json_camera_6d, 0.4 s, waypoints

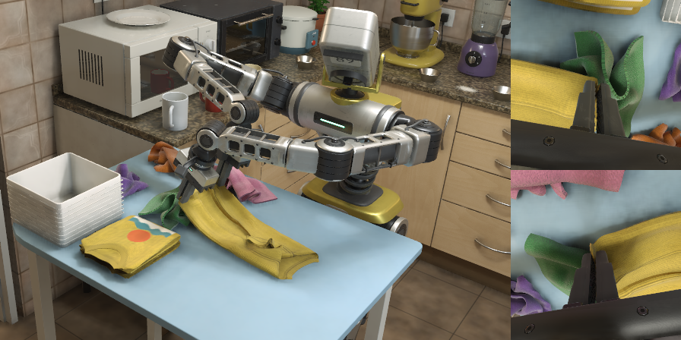R -94 27 1748, -32 84 44, 70 52 -49, 4. L -184 67 1660, -39 72 58, -65 -66 38, 5. Base. Camera 906, 6 -89 -46
{"right": {"position": [-0.094, 0.027, 1.748], "rotation": [0.644, -0.151, 0.750, 0.696, 0.524, -0.492], "gripper": 0.004}, "left": {"position": [-0.184, 0.067, 1.660], "rotation": [-0.656, 0.222, -0.721, -0.645, -0.661, 0.383], "gripper": 0.005}, "base": [0.000, 0.000, 0.000]}

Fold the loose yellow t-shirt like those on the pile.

{"right": {"position": [-0.103, 0.009, 1.749], "rotation": [0.632, -0.134, 0.763, 0.677, 0.574, -0.460], "gripper": 0.000}, "left": {"position": [-0.193, 0.049, 1.662], "rotation": [-0.641, 0.218, -0.735, -0.610, -0.726, 0.316], "gripper": 0.004}, "base": [0.000, 0.000, 0.000]}
